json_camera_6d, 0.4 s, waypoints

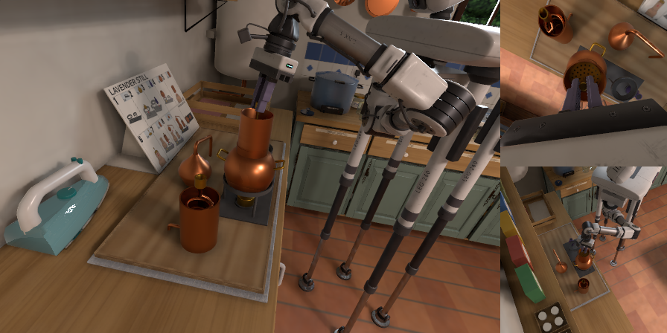R 20 -145 652, -32 87 38, -51 -50 70, 13. Base. Camera 524, 11 -85 -52
{"arm": {"position": [0.020, -0.145, 0.652], "rotation": [-0.801, -0.032, -0.598, -0.507, -0.497, 0.705], "gripper": 0.013}, "base": [0.000, 0.000, 0.000]}

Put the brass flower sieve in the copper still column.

{"arm": {"position": [0.015, -0.111, 0.672], "rotation": [-0.798, -0.037, -0.601, -0.506, -0.501, 0.702], "gripper": 0.000}, "base": [0.000, 0.000, 0.000]}
